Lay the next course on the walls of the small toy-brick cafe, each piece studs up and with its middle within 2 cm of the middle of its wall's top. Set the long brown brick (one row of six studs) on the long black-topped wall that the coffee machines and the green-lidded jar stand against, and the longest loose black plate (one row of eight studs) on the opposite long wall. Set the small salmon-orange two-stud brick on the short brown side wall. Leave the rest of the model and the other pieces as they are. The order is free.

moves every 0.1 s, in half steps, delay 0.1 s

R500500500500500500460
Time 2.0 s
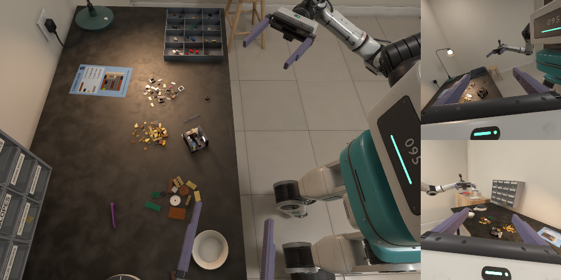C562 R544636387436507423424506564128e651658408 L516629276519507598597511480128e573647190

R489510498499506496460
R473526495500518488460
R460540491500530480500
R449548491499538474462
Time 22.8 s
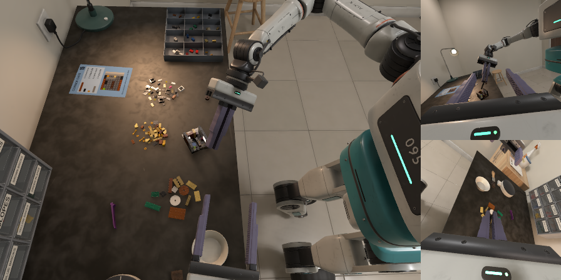C562 R508664326470557424413451498007e584617428 L516642286513497599599508487085e578657195

R518474474448484471500e489550484 L498542531509492494460
R518476474447488469500 L500542533509492494472
R516476477445490470500 L500542531509494494500
R518478476447492467500 L498540531507494495500
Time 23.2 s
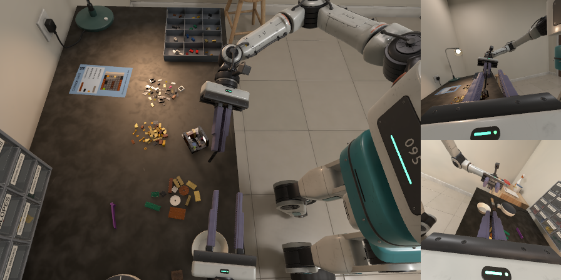C562 R512659321490527404404471502007e582628424 L516652293508489599600504493032e581664200

R518478476449494467500 L500540531507494495500
R514482479456494474500 L499536527506496497500
R511488484466496482500 L500526520504498497500
R506492491482498489500 L500514510
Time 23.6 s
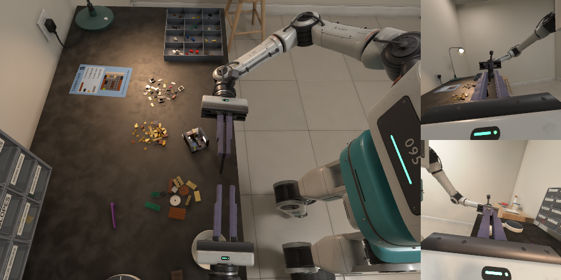C562 R516654316497491400400495503007e581641419 L516660299503483599600501497020e584669207

hold
L500500500
hold
L500500502500500500496
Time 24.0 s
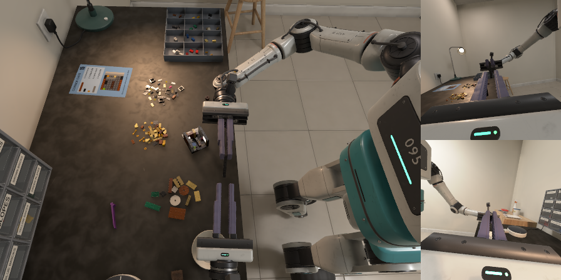C562 R516653315497483402400500503007e581644417 L516662301503483598600500497020e584670208

L500500512504498501500
L499502525508498500500
L497500529
L499496527502500500500
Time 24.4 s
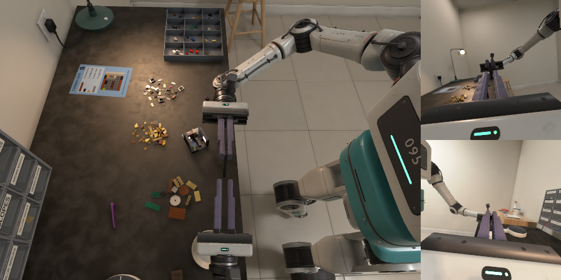C562 R516653315497483401400500503007e581644417 L516662304502479598600500498016e584671211

L502496520
L501498514
hold
hold
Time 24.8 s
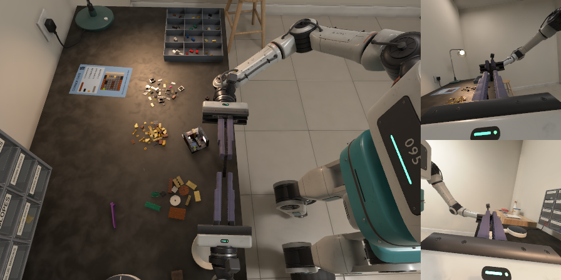C562 R516653315497483401400500503007e581643417 L516662308502479598600500498016e584672213

hold
L500500500500500500484
hold
hold
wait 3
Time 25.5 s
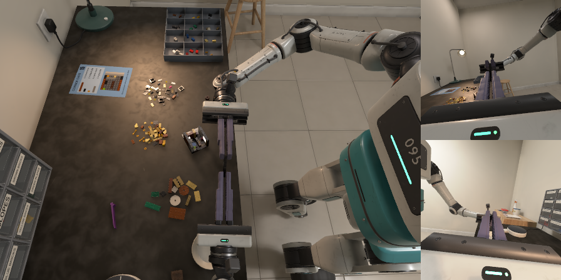C562 R516653315497483401400500503007e581643417 L516662308502479598600500498007e583672213

hold
hold
R500500500498500500517
hold
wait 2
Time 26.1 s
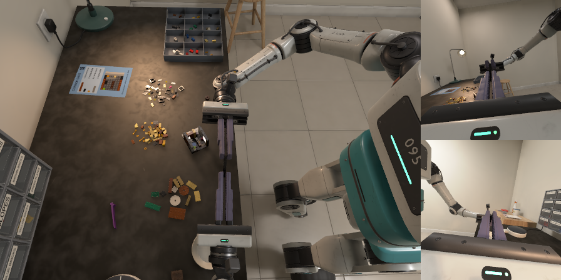C562 R516653315497482402400500503007e581644417 L516662308502479598600500498007e583672213

hold
hold
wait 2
R502504520
R502508540504500499500
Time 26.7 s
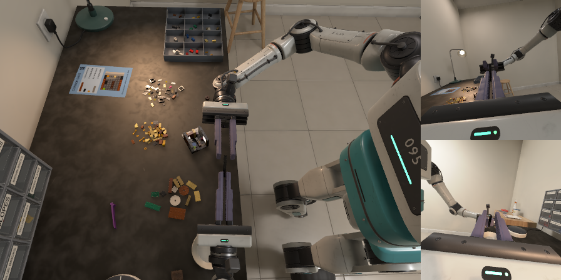C562 R516653315497482402400500503024e581644417 L516662308502479598600500498007e583672213

R499510547516500499500
R498510545528500499500 L501500504498500500500
R495512548542502498500 L496506521490494500500
R488516557555506498476 L490514543477488498500
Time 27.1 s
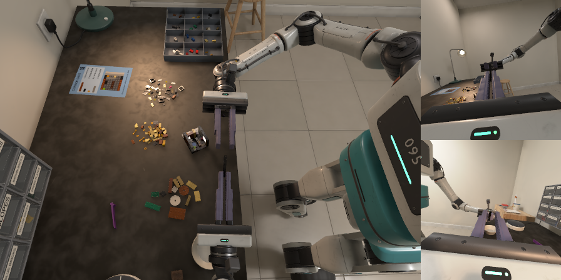C562 R516655324497494400400500503024e584638422 L516662308502479598600500498007e583672213

R485520560558508497500 L485522558467482498500
R483522558556512495500 L482524565461478497500e474472472
R481522559554518494500 L482526565458476496500
R481524559551522492500 L483526560458476494500
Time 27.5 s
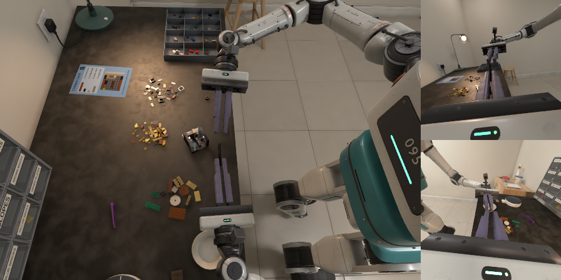C562 R513659337491535407400500510001e588623428 L513666320490502600600499510007e581669210

R480524555545526491500 L483524552462478493500
R481524550539528491500 L484522546466480492500e438442508
R477526553533534490500 L487522549466480490500e451468540
R474532558530542488500 L486524558463478489500e484528597
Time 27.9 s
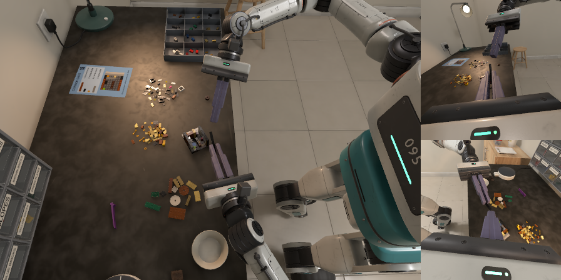C562 R509664349479565427404500528000e591616431 L510671332476530592597500526007e567656208

R473538562526548487500 L477530559461474487500e521574655
R473542564518554488500 L472540558462472483500e540570690
R476544553511550492500 L479546553468476484500e540536666
R482542536505540495500 L487548541480486490500e531514608
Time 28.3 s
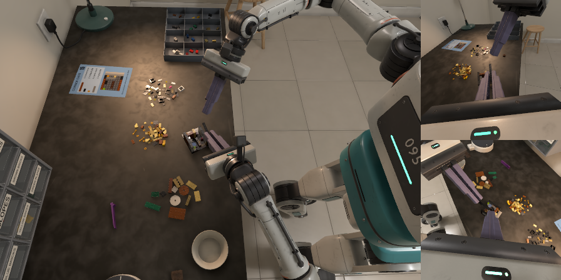C562 R503672362464580452420500560000e593614432 L506677346466556576591499541007e569666238

R491530518504524497500 L492540524e525510556
R498512509502510500500 L498530509498498498500e521512525
R500502502 L500518502e514508510
Le507504503
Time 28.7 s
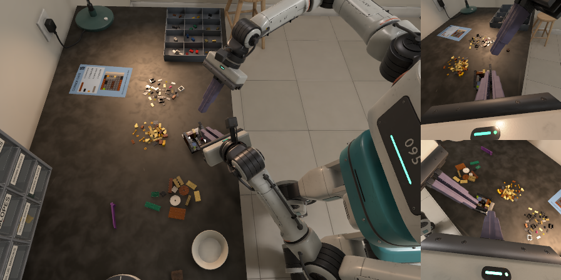C562 R501679368457582462433500575000e594614432 L504685352464564568588499547007e574668254

hold
hold
R500500500
L502502498
L501506496
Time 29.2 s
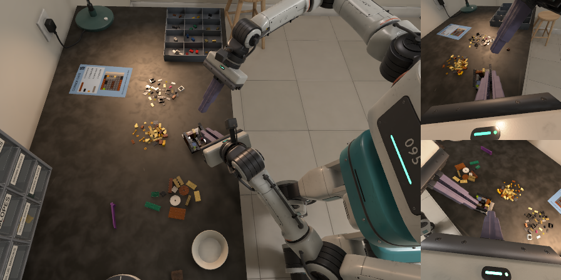C562 R501679368457582462433500575000e594614432 L504686352464564568588499548007e575669254

L501508496
L502508498
hold
hold
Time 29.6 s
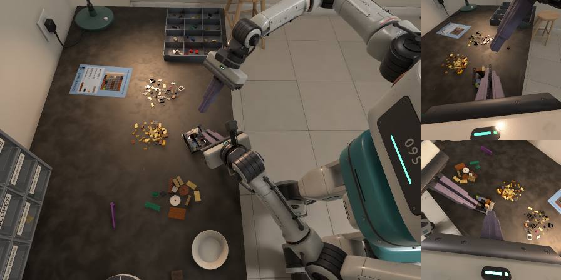C562 R501679368457582462433500575000e594614432 L504688351464565568588499547007e576670253

hold
L498502498
L498504498
L498506500
L500508500
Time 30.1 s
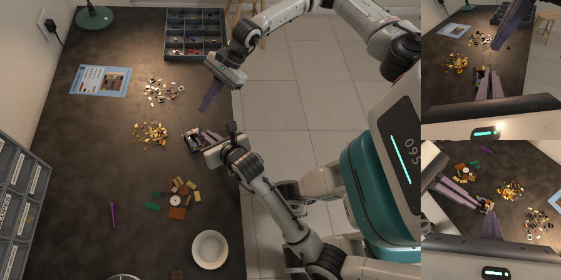C562 R501679368457582462433500575000e594614432 L504688351464564568588499547007e576670253

hold
hold
R497508486500502500500 L500502500
R496514470 L500500498
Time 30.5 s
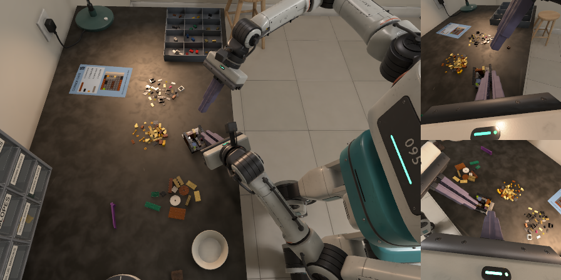C562 R501679367457582462434499575000e594614432 L504689351464564568588499547007e576670253

R494522456500504500500 L500498498
R493526452500504500500e467508486
R493526461500504500500e471508487 L500502500
R496522476e480508490 L502506502
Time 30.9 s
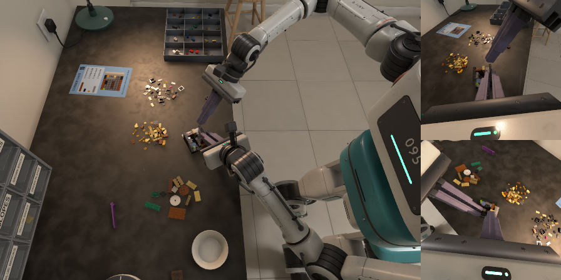C562 R499684358456582463435500576000e588616430 L504688351464565568588499548007e576670253

R498518490e491506496
R500510498 L500504500
R500504500
hold
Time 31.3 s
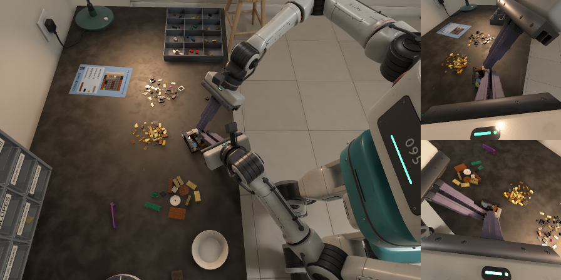C562 R499687356456582464436499577000e585617428 L504689351464564568588499547007e576670253

hold
R498504500
R498508500
R500510502
R501510504500500498500
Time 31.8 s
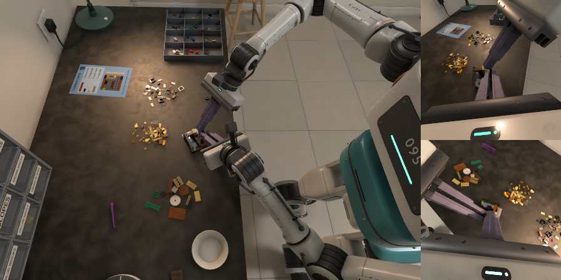C562 R499688356456582464436500577000e585618428 L504689351464564568588499547007e576670253

R503510504
R503512504502500498500
R503516506
R505520505503502495500
R505524507
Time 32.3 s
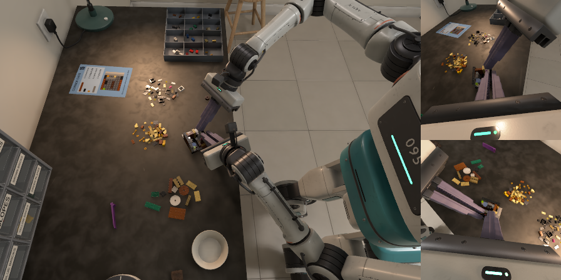C562 R499689356456582463436500577000e585618428 L504689351464564568588499548007e576670253

R505526507503500495500
R508530509
R508534509
R508534509505500493500
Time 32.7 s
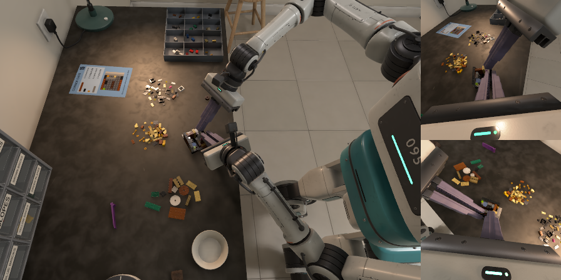C562 R499689356456582463436500577000e585618428 L504689351464564568588499548007e576670253

hold
hold
L500500500500500500511
hold
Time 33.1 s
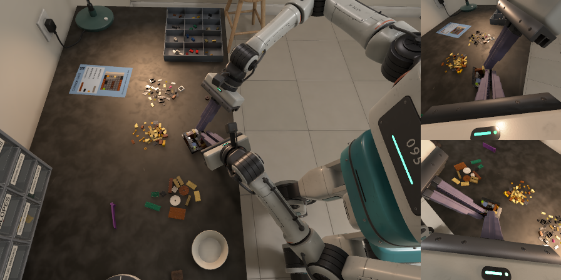C562 R499689356456582463436500577000e585618428 L504689351464564568588499548007e576670253

hold
hold
hold
hold
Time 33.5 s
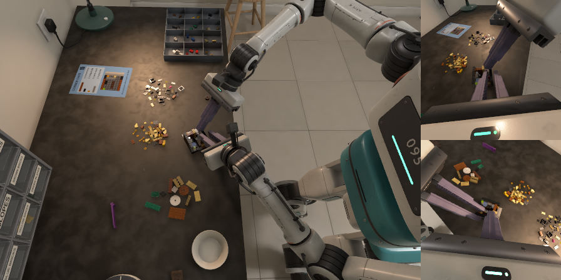C562 R499689356456582463436500577000e585618428 L504689351464564568588499548018e576670253

hold
hold
L494504503
hold
hold
